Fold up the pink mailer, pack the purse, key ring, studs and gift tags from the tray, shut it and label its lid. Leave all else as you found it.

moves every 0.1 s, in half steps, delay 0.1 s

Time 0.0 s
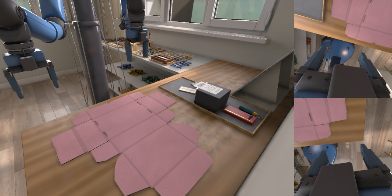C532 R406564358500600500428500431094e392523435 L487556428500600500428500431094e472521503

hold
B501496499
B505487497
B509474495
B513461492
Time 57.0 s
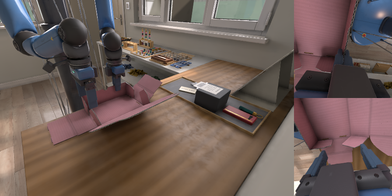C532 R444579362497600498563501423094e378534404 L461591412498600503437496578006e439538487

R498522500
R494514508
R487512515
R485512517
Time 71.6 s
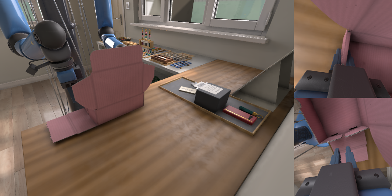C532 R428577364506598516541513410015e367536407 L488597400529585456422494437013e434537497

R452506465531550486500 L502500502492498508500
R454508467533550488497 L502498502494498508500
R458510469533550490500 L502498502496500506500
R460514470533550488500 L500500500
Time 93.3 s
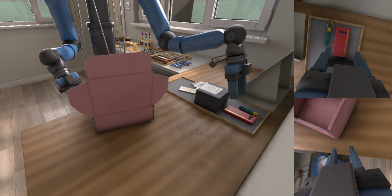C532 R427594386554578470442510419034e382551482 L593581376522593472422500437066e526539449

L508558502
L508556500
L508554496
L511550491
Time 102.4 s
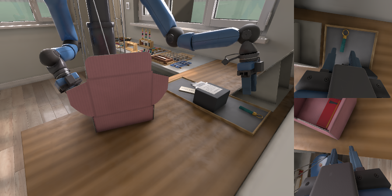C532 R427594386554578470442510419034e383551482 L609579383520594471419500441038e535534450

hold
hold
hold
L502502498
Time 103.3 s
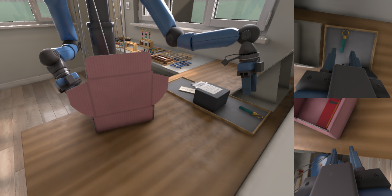C532 R427594386554578470442510419034e382551482 L609580383521593471419500441038e535534450

L513556481500504500500
L513556481500504500500
L513554481498504500500
L511550483
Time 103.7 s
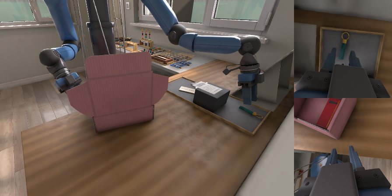C532 R427594386554578470442510419034e382551482 L612592378520594471418500443038e540528446

L509538489
L506524492
L502512496
hold
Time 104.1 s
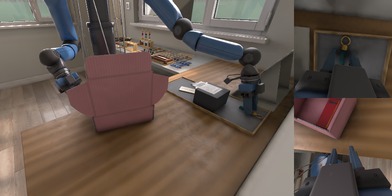C532 R427594386554578470442510419034e382551482 L614600376520593470417500444038e543524443

hold
L500500500500500500473
hold
hold
hold
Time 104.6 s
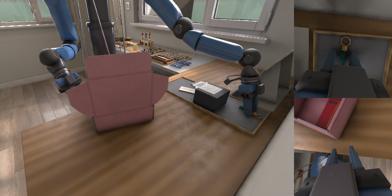C532 R427594386554578470442510419034e382551482 L614600376520593470417500444034e543523443

hold
hold
hold
hold
L500500500500500500494
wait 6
R500496500 L500498500
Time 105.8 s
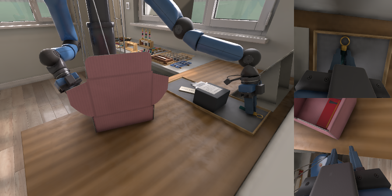C532 R427594386554578470442510419034e382551482 L614600376520593470417500444015e543523443

R500488500e500490500 L500490500e500488500
R500478500e500476500 L500476500e500474498
R498466500e500464500 L500464500e500462498
R498456500e500460500 L498454500e498462500
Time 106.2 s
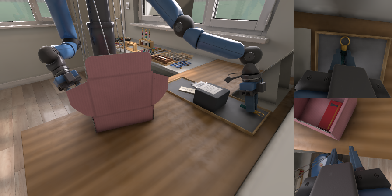C532 R427589386554578470442510419034e383547482 L614595376520593470417500444015e543519443

R500448500e500460498 L498446500e496464502
R500450500e500460498 L500450502e498464502
R500456500e500460500 L500456502e500460500
R500460500e500460500 L500460500e500458500
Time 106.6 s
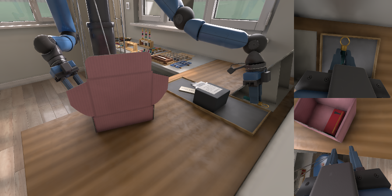C532 R427578386554578470442510419034e383538482 L614584376520593470417500444015e542510443

R500460500e500460500 L500460500e500460500
R500462500e500460500 L500462500e500458498
R500462500e500460500 L500462500e500458498
R500460502e500460500 L500460500e500460500
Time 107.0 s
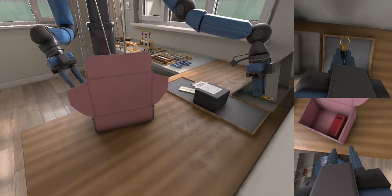C532 R427569385554578470442510419034e383529482 L614576376520593470417500444015e542501443

R500460502e500460500 L500458500e498462500
R500462500e500460500 L500460500e500462500
R500462500e500460500 L498462500e500460500
R500460500e500460500 L498460500e500460500
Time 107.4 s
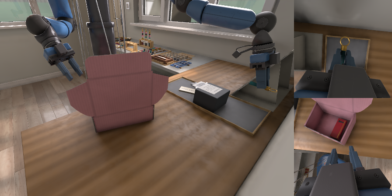C532 R427561386554578470442510419034e383520482 L614567376520593470417500444015e542492443

R500458500e500460500 L500458500e500460500
R500460500e500460500 L500460502e500460500
R500466500e500460500 L500464502e502456498
R500474500e500460502 L500474500e504454496
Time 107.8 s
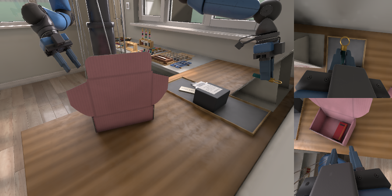C532 R427552386554578470442510419034e383511482 L614558376520593470417500444015e542483443

R498484500e500476502 L500484500e502470496
hold
hold
hold
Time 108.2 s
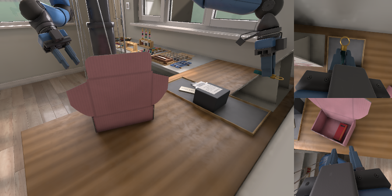C532 R427550385554578470442510419034e383508482 L614556376520593470417500444015e543480443

hold
L500486500500500500505
L494478502
L465486510500502500500
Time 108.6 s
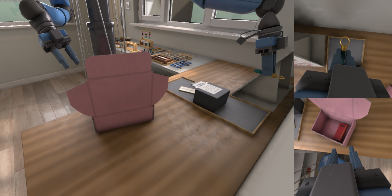C532 R427550385554578470442510419034e383508482 L614555376520593470417500444015e543480443

L433500520
L412508525500502500500
L400510526500504500500
L394510524500506500500
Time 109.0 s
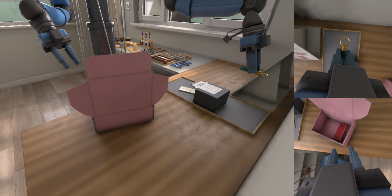C532 R427550385554578470442510419034e383508482 L595555381520593470416500446015e526497453

L393512522
L393514518500504500500
L393514516500506500500
L393512514
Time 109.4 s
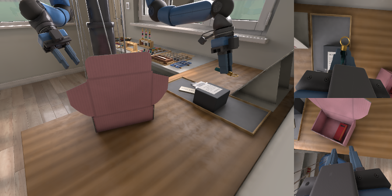C532 R427550385554578470442510419034e383508482 L575557384519593469415501448015e513505461

L393514512500504502500
L393514510500506502500
L393512508500506502500
L393514506500506500500
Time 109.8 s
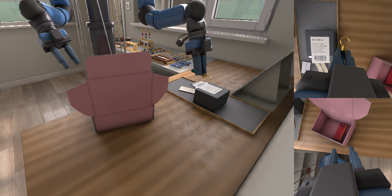C532 R427550385554578470442510419034e383508482 L548560387517593469412500452015e497511474

L394514504500506500500
L394514502
L394514498500504502500
L394516494500506502500
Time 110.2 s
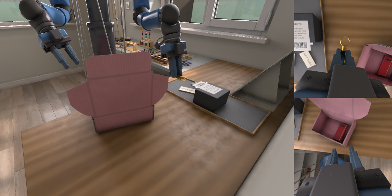C532 R427550386554578470442510419034e383508482 L524564387517593468411500455015e491512482

L394516492500508500500
L394514490500506500500
L395516486500506502500
L395516482500506502500
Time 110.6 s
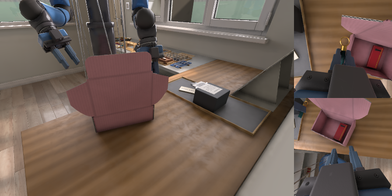C532 R427550385554578470442510419034e383508482 L504567385516593468409501458015e489513484

L397516476500506502500
L400518468500508502500
L402518460500508500500
L404522456500508500500
